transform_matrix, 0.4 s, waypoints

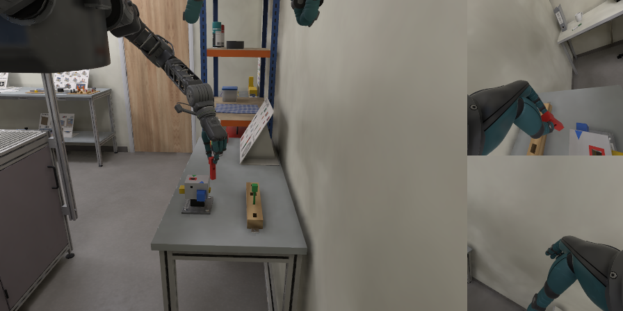R 438 -411 588, 0 0 -100, 100 0 0, 96, tips 15 -12 123, 21 106 124, 4 106 125, -13 107 122. L 344 194 196, 2 2 -100, -59 81 0, 7, tips 17 -31 124, 16 -60 125, 6 -45 62, -10 -43 56. Base. Camera 432 -763 557, -2 94 -34, 100 3 1
right matrix: -0.001 1.000 0.000 0.438 1.000 0.001 0.002 -0.411 0.002 0.000 -1.000 0.588; gripper: 0.096; thumb: 0.015 -0.012 0.123; index: 0.021 0.106 0.124; middle: 0.004 0.106 0.125; ring: -0.013 0.107 0.122
left matrix: -0.811 -0.585 0.015 0.344 -0.585 0.811 0.016 0.194 -0.022 0.004 -1.000 0.196; gripper: 0.007; thumb: 0.017 -0.031 0.124; index: 0.016 -0.060 0.125; middle: 0.006 -0.045 0.062; ring: -0.010 -0.043 0.056
base: 0.000 0.000 0.000

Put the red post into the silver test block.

right matrix: 0.000 1.000 0.000 0.438 1.000 0.000 0.001 -0.411 0.001 0.000 -1.000 0.588
left matrix: -0.984 -0.176 0.017 0.278 -0.176 0.984 0.011 0.220 -0.018 0.008 -1.000 0.200; gripper: 0.000; thumb: 0.018 -0.046 0.119; index: 0.019 -0.046 0.120
